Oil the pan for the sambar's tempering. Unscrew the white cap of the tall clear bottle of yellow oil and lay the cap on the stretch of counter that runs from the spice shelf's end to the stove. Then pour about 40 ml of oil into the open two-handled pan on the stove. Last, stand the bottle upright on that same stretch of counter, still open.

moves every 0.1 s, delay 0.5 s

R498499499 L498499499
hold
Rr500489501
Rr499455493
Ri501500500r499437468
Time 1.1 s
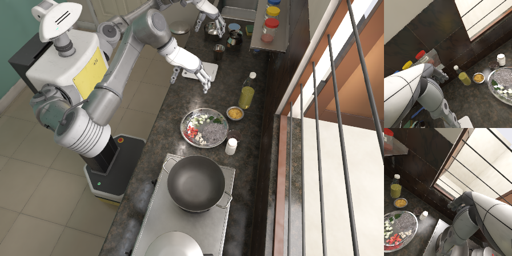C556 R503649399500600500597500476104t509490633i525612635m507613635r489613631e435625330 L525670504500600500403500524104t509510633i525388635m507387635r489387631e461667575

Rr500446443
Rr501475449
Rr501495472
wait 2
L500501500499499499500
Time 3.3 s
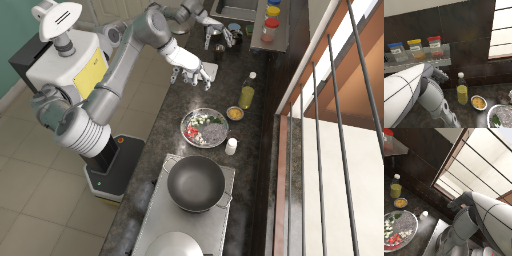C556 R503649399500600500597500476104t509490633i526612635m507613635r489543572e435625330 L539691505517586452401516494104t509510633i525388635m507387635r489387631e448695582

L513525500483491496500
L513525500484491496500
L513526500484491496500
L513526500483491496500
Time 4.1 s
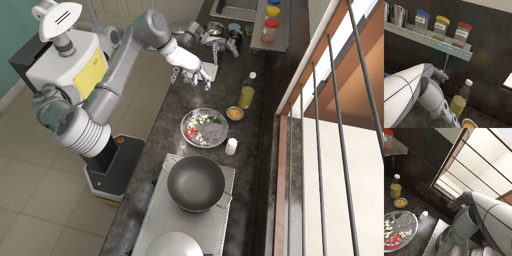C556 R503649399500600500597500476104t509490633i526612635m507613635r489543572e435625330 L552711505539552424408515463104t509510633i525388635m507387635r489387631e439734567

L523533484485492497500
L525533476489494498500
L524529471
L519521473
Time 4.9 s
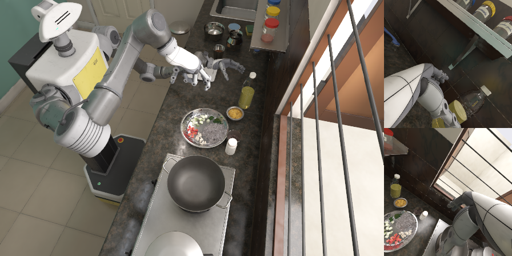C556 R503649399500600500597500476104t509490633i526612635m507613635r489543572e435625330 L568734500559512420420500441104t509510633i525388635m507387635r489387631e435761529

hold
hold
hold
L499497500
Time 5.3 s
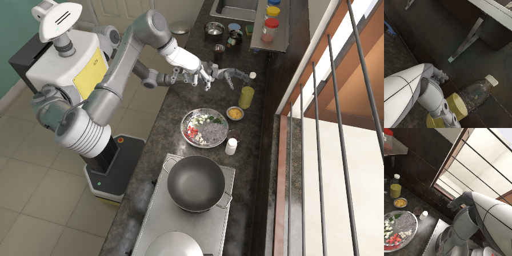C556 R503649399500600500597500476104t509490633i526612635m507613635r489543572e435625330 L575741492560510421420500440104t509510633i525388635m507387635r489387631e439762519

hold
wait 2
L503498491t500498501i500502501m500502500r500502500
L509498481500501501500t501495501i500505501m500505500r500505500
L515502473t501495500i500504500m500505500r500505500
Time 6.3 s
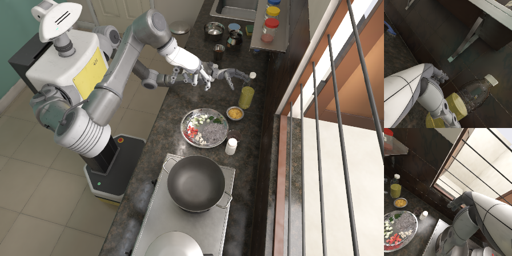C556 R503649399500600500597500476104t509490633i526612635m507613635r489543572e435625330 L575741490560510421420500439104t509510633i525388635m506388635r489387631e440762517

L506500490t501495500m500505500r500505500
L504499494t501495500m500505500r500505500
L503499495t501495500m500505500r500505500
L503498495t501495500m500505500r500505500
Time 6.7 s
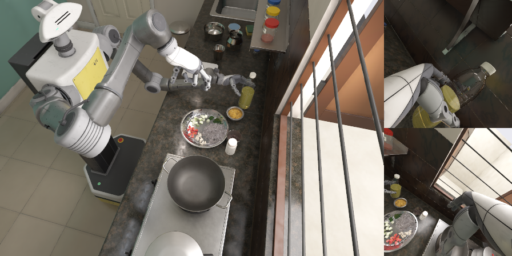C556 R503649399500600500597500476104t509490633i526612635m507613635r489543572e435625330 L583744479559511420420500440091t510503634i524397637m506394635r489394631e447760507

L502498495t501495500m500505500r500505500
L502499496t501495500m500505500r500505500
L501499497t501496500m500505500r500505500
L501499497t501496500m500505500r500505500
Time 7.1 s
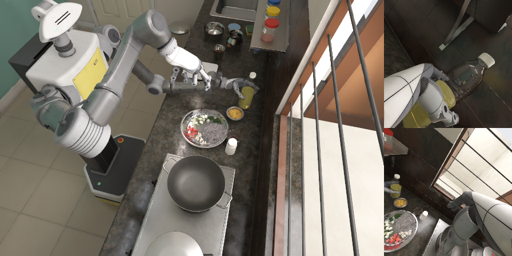C556 R502649399500600500597500476104t509490633i526612635m507613635r489543572e435624330 L586744474560511420420500440085t511497634i524390636m506401635r489400631e450758502

L501499497t501496500m500505500r500505500
L501498497t501496500m500505500r500505500
L501498497m500505500r500505500
Lt501497500m500505500r500505500
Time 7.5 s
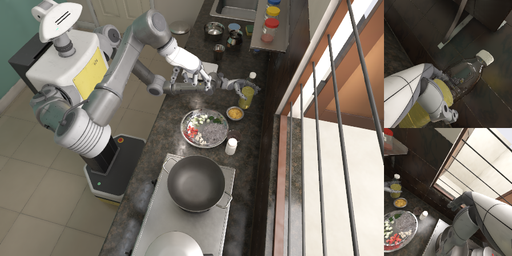C556 R503649399500600500597500476104t509490633i526612635m507613635r489543572e435625330 L588744472560511420420500440076t512490634i524389635m506407635r489407631e451757500

L500499498t500502500m500505500r500505500
Lm500505500r500505500
Lm500505500r500505500
Lm500505500r500505500
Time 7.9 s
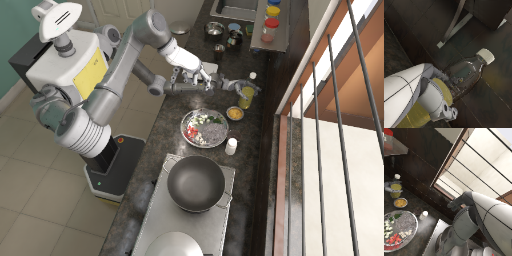C556 R503649399500600500597500476104t509490633i526612635m507613635r489543572e435625330 L589744471560511420420500440068t513486634i524389635m506413635r489413631e452757499

Lm500505500r500505500
Lm500505500r500505500
Lm500505500r500499500
Lm500505500r500499500
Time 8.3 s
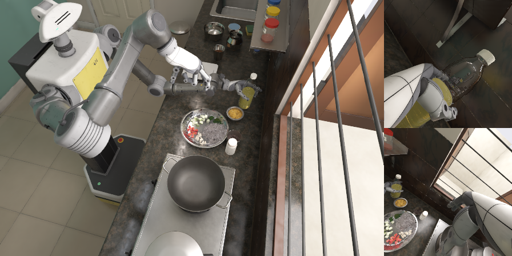C556 R503649399500600500597500476104t509490633i526612635m507613635r489543572e435625330 L589744470560511420420500440066t513486634i524389635m506419635r489419631e452756499

Lm500505500
Lm500505500
Lt500493500i500502500m500501499r500492500
Lt501479498i500510503m500504498
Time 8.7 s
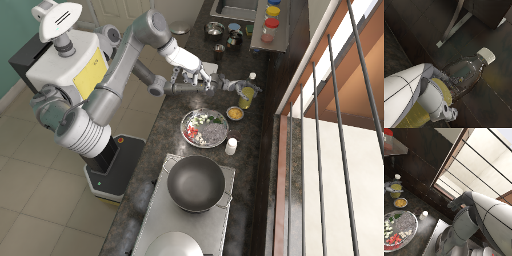C556 R503649399500600500597500476104t509490633i526612635m507613635r489543572e435625330 L589744470560511420420500440064t512488634i524389635m506426635r489424632e452756499

Lt503467493i500517503m500508496
L499498500t502466492i500517503m500510496
Lt502470493i499516502m500514495r500505499
Lt500475494m499515495
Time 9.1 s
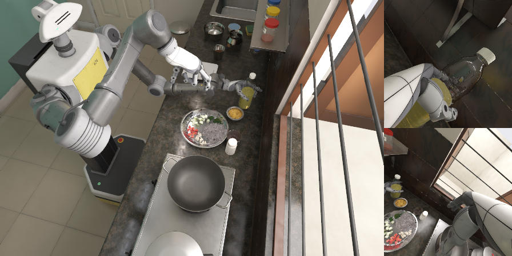C556 R503649399500600500597500476104t509490633i526612635m507613635r489543572e435624330 L589744470560511420420500440061t512488634i524389635m506431636r489422632e452756499

L499497500t500475494i500511501r500505499
Lt500475494r500501500
Lt500474494i500507501m500513495r500498501
L498497500t500474493i500505500r500497501
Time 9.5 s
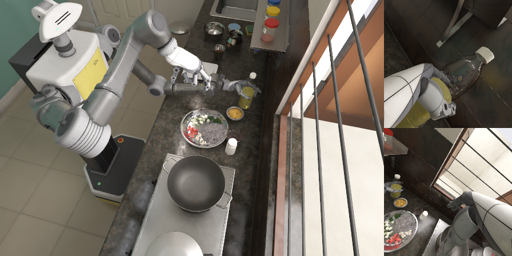C556 R503649399500600500597500476104t509490633i526612635m507613635r489543572e435625330 L589744470560511420420499440043t515475632i524400638m506431635r489415632e452756498

Lt500474493
Lt499474493r499500500
R497501503t501505501i500496501m500497500 L499493500t499476494r500502499
R496504509500501500500t501509501i500493501m500493500 L499486500t498476494
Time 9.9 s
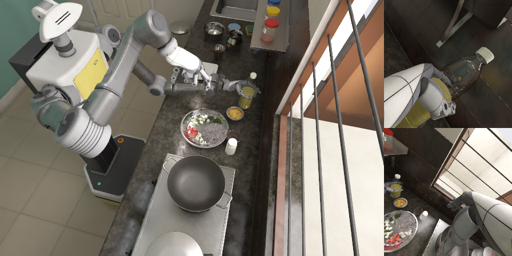C556 R503649399500600500597500476104t509490633i526612635m507613635r489543572e435624330 L589744470560510420420500440040t515475632i524405638m506433635r489420631e452756498

R493508518500503500500t502511500i500490500m500490500 L498475500t498476494r500501500
R490512528500504500500t502510500i500490500m500489500 L496465500t498476494e508495503
R488515536500505499500t502509500i500491499m500489500 L487462499500502500500t498476494r500499500e503498509
R487518542500506499500t501505500i500491500m500489500 L473467498500505500500t498476494i501504501r500498500e494504523
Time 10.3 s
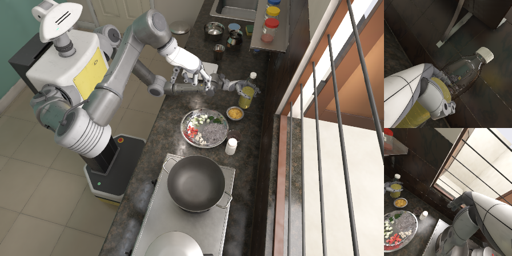C556 R503649399500600500597500476104t509490633i526612635m507613635r489543572e435624330 L589744470560510420420500440039t515474632i524405638m506433635r489417631e452756498

R486520545500506500500t501505500i500496500m500495500e516489535 L460478496500507500500t497476494e484510534
R486520546500506500500t501504500i500496500m500496500e512484539 L452490494501509500500t497476494r500502500
R485520545500507500500t500505500m500498500r500500499e513488540 L447497492501510500500t497477494r500504500
R484522543500507500500t501519499i499490500m500490499r500500497e515494541 L446500492500511500500t497477494r500503500
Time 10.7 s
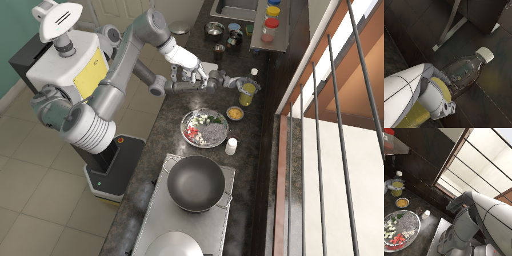C556 R501653406500600500596500472084t511502634i526601636m506603635r489543572e438624334 L589736470560510420420500440039t515474632i524405638m506433635r489419631e453755499

R484525540500506500500t500501500i500499500m500499500r501500500e509489541 L447500492500511500500t497477494r500497500
R483526539501506500500e507489541 L447500492500511500500t496477495
R481528537501506500500 L447499492500511500500t496477495
R479529534500506500500 L446500492501511500500t496477495r500503500
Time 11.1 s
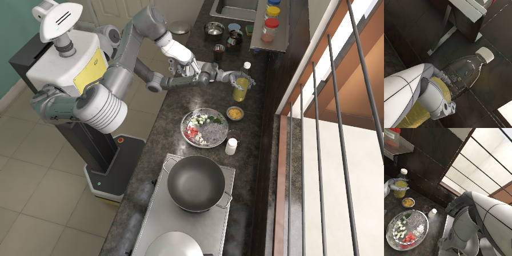C556 R496661424500600500593500464069t512509634i526593636m506593635r489543572e444619348 L575727469553510416416500446040t515474632i525403638m507433635r489418631e447759509

R479530530500505500500 L447500492501510500500t496476494r500505500
R480528526501504500500t500499500 L447500492500510500500t496476494i500505500m500512496
R483523521501504500500 L447500491500511500500t496476494r500497500
R487517515500503500500 L446500491501511500500t495477494
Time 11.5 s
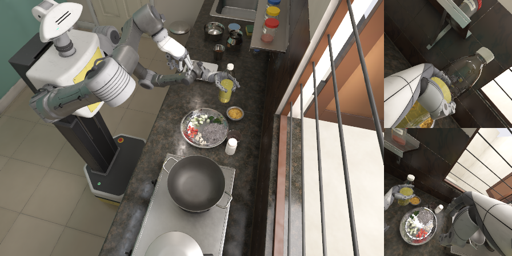C556 R490671442500600500589500455059t513515634i525589636m506590635r490543571e449614366 L552727466542510410409499458040t515474632i525403638m507433635r489418631e433764521

R492509509 L447500492501511500500t495477495m499513495
R496503503 L447500492500511500500t495478495m499514495r500501500e472491532
L447500492500510500500t495478495r500505500e472489531
L447500492500510500500t495477495r500504500e471488529
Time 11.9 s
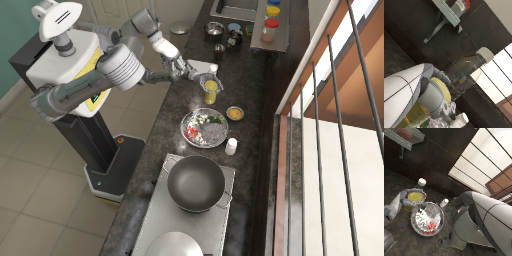C556 R482684456500600500586500448064t512511634i526591635m506591635r490543572e453616381 L530727463529510405405499470040t515474632i525404638m507433635r489421631e419766531

L452505492500510500500t495477495r500498500
R498499499 L461515494500508500500t495477495
L474521496501506500500t494477494i500503501
L488521498t494477494r500501500
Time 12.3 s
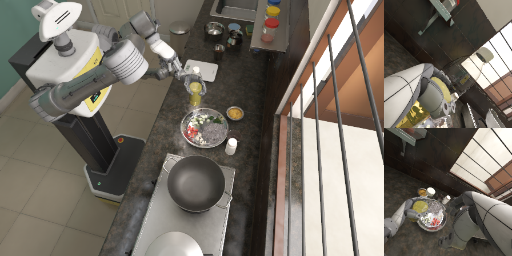C556 R479689460500600499584500446064t512511634i526591635m506591635r490543572e454618388 L508728459516510402401499484039t515474632i525405638m507432635r489417631e406764542

L496515499t494477494r500504500
L499507499t494478495m499513495r500503500
Lt494478495r500498500
Lt494478494
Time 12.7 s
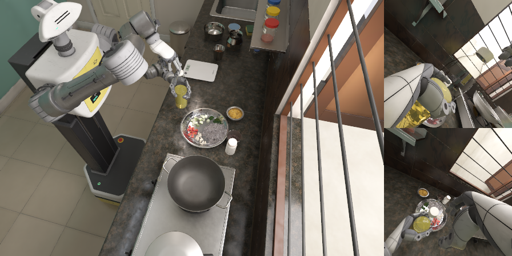C556 R479689460500600500584500446064t512511634i526591635m506591635r490543572e454618387 L489731456504510401400499496040t515474632i525405638m507432635r489418631e393760550

L498498500t494478494
Lt493478494r500501500
Lt493479495r500504500
R497499498 L499500499t493479495r500503500
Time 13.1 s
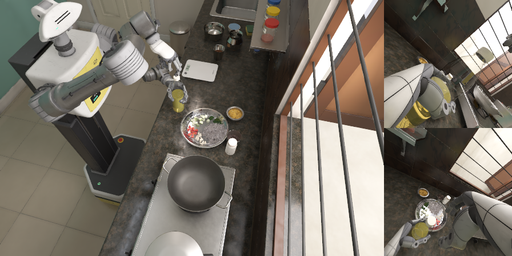C556 R479689460500600500584500446064t512511634i526591635m506591635r490543572e454618387 L486738456501510401400499499041t515474632i525402638m507432635r489421631e389758553

R497498498 Lt493478495r500498500
L498499499t493478495
Lt493478495
Lt493478495r500502500
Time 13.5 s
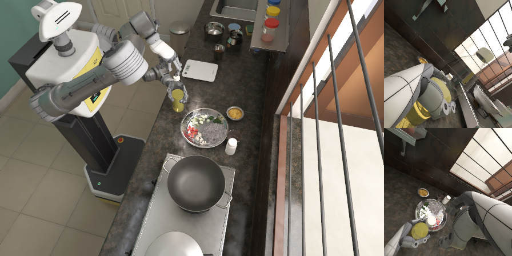C556 R479689460500600500584500446064t512511634i526591635m506591635r490543572e454618387 L486737456501510401400499499040t515474632i525402638m507432635r489418631e390758554

R499500500t500502500i500498500m500498500 L499499499t493478495r500504500
R500503501t501505500i500495500m500495500 L499505500t493478495r500503500
R502507502 L499512501501499499500t493478495r500497500
R506513504t501505500i500495500m500495500 L499514501t493477495m500512496
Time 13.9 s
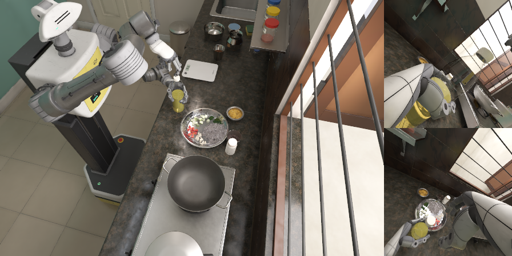C556 R479689460500600500584500446064t512511634i526591635m506591635r490543572e454618387 L486738456501510401400499499041t515474632i525402638m507432635r489418631e389758554

R509517506t501504500i500496500m500496500 L499512500t493477495
R510519506t501512499i500494500m500494499r499500499 L499509499t494477495r500503500
R509519506t500499500i500499500m500499500r499500500 L499507499t494477494r500505500
R507515505t500503500i500498500m500498500 L498503499t494477494r500504500
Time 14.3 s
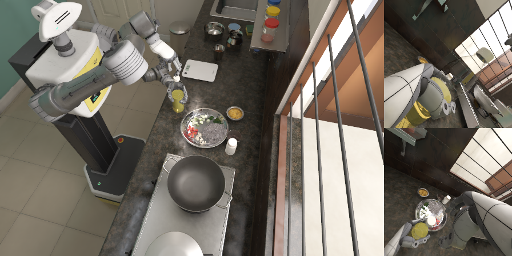C556 R479689460500600500584500446060t512513634i526589635m506589635r490543572e455618388 L486739456501510401400499499041t515475632i525403638m507432635r489421631e389758554

R504510503t499496501i500502500m500501501 Lt494478495r500497500
R502504501t500499500i500501500 Lt493479495
L499503499500500501500t494479495
Rt500499500 Lt494478495r500501500
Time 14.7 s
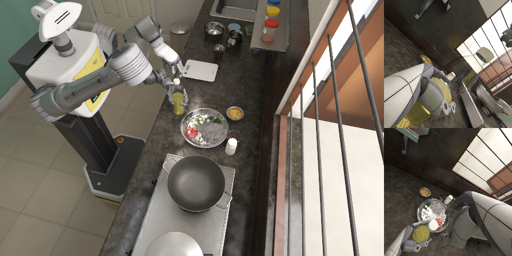C556 R483697463500600499584500446044t514522634i526582635m506582635r489543571e458625391 L486745456502510401400500498041t515474632i526403638m508432635r489419631e388757554

R499499499 Lt494478495r500505499
R499500499t500501500i500498500m500499500 Lt494478495r500504500
R499504499t500505500m500497499r500500499 Lt494478495r500499500
R498508499t500501500i500499500m500499500r501500500 Lt494478495r500496501
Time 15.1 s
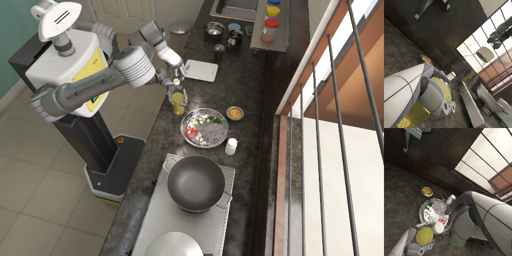C556 R485701465500600499584500446047t513519634i526583635m506582636r489543571e459627393 L486745456502511401400500498041t515474632i526403638m508432636r489418631e388757554

R498514500500501500500 Lt494478495
R497519500t500499500 Lt494478495r500499500
R497520500 Lt494478495r500503499
R498518499e503508503 Lt494478495
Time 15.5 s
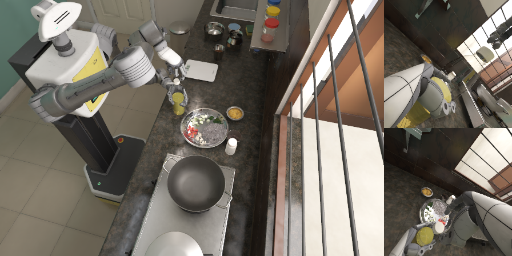C556 R486701465500600500584500446048t513519634i526583635m506582636r489543571e459627393 L486745456502511401400499498041t515474632i526403638m508432636r489421631e388758554

R498514499 Lt494478495r500502500
R499510499 Lt494478495r500498501
R499505499 Lt494478495
Lt494478495r500497500
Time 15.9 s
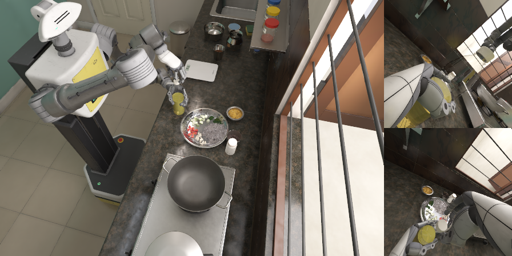C556 R485707465500600499584500445045t514520634i526581635m506581636r490543571e460630394 L486745456502511401400499498041t515474632i526403638m508432636r489417631e388758554

Lt494478495r500499500
Lt494478495r500502500
Rt500502500i500498500m500497500 Lt495478495r500504499
Rt501505500i500495500m500494500 Lt495478495r500502500
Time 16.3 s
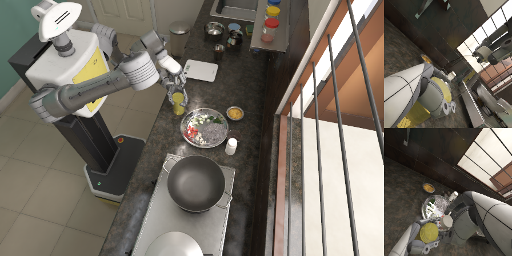C556 R485714465500600499584500445045t514520634i526581635m506581636r490543571e462633395 L486745456502511401400499498041t515474632i526403638m508432636r489420631e388758554

Ri500495500 Lt495478495r500498500
R499498500t501505500i500495500m500494500 Lt495478495
Rt501504500i500495500m500494500 Lt495478495
R499499499t501504500i500495500m500494500 Lt495478495r500501500
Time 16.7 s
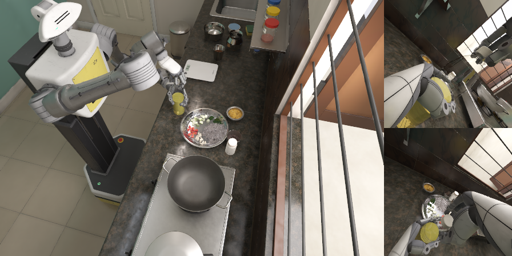C556 R485714465500600500584500445045t514520634i526581635m506581636r490543571e462633395 L486745456502511401400499498041t515474632i526403638m508432636r489418631e388758554

Rt501504500i500495500m500497499 Lt495478495r500503500
Rt501504500i500500499m500500499 Lt495478495
Rt500501500i500501500 Lt495478495r500499500
Rt502519494i498489497m500488496r499501498 Lt495478495r500497500
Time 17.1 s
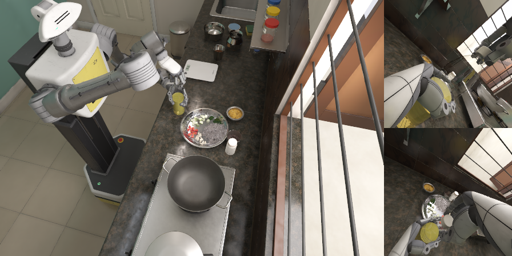C556 R485714465500600500584500445034t514525634i526576635m506575636r490543571e462633395 L486745456502511401400499498041t515474632i526403638m508432636r489418631e388758554

Rt504538483i497477493m499478491r500500497 Lt495478495
Rt507551470i496469487m499471485r500500497 Lt495478495m498512496r501500500
Rt507550471m499473486r500500497 Lt495478495r500503500
Rt507550471i495470487r500500497 Lt495478495
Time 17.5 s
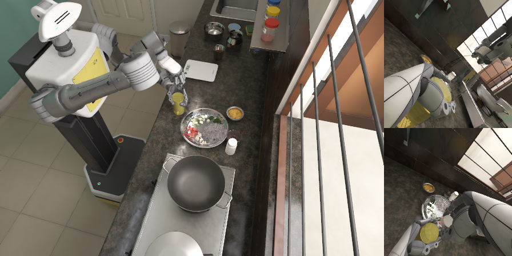C556 R485714465500600500584500445027t515529634i526573636m506571635r490543571e462633395 L486745456502511401400499498041t515474632i526403638m508432636r489420631e388758554

Rt507549471r500500497 Lt495478495r499500500
Rt507549471r500500497 L498503499t495478495r500497500
Rt507549471r500501497 Lt495479495
Rt507549471r500501497 Lt495479495r500499500
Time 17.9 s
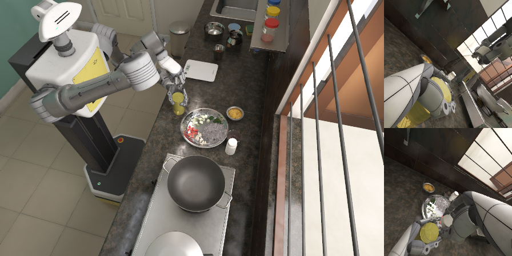C556 R485714465500600499584500445021t516533633i526571635m505568635r490543569e462633395 L486745457502511401400499498041t515474632i526403638m508432636r489417631e388758554

Rt507549471i489471487r500501497 Lt495479495r500504500
Rt507549471r500501498 Lt495479495
Rt507549471i490470487m500475487 Lt495479495r500501500
Rt507549471r500502499 Lt495479495r500496500
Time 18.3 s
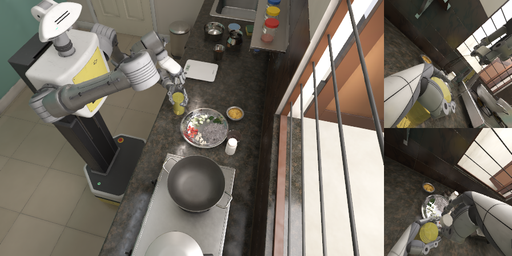C556 R485714464500600499584500445019t516533633i532570635m506567634r489543565e462633395 L486745457502511401400499498041t515474632i525402638m507431636r488419631e388758555

Rt507549471i494468486 Lt495479495r500496500
Rt507549471 Lt495478495
Rt507549471 Lt495478495r500504500
R499498500501497500500t507549471 Lt495478495r500505499
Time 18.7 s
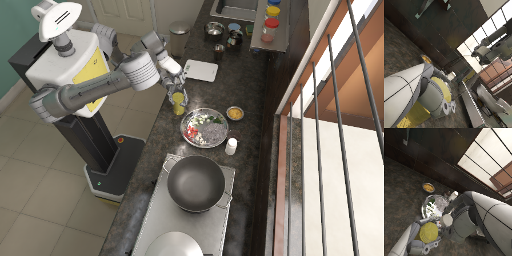C556 R485714465500600499584500445020t516534633i528571635m505567634r489545561e462633395 L486745457502511401400499498041t515474632i525402638m507431636r489420631e388758554

R499498500501492500500t507549471m500476488 Lt495478495m500512496r500503500
R499498500501486499500t507549471i491468486 Lt495478495r500497500
R499498500501482499500t507549471i491468485m500477488 Lt495478495
R499499500501480500500t507549471 Lt495479495
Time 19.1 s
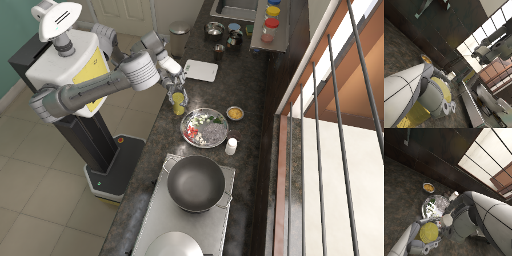C556 R485714465500600499584500446019t516534633i529571635m505567634r489547560e462633395 L486745457502511401400499498041t515474632i525402638m507431636r489417631e388757555

R499499500501480500500t507549471 Lt495479495r500501500
R499499500501480500500t507549471 Lt495479495r500504500
R499498500501480500500t507549471m500479489 Lt495479495r500503500
R499498500501484500500t507548471m499482491 Lt495479495r500498500
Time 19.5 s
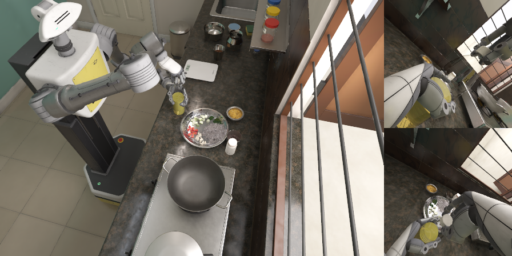C556 R485714465500600499589500454019t516534633i529571636m505566634r489547560e462633392 L486745457502511401400499498041t515474632i526402638m508431636r489420631e388758554

Rt506548472m500484492 Lt495479495
Rt506547472i499465484 Lt495479495
Rt505547472 Lt495479495r500502500
Rt505546472m501487493 Lt495479495r500504500
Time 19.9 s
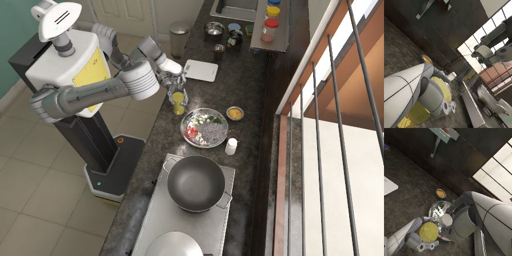C556 R485714464500600499598500480018t516534633i524572636m506563633r489547560e462635385 L486745457503511401400499497041t515474632i526402638m508432636r489419631e387758554

Rt502526490i500481494m500493497 Lt495479495r500503500
R499498502t500500501i499500500m499500500 Lt495479495r500497500
Rt500499500i499501500m499500500e499497502 Lt495479495
R499498502m500501500 Lt495479495
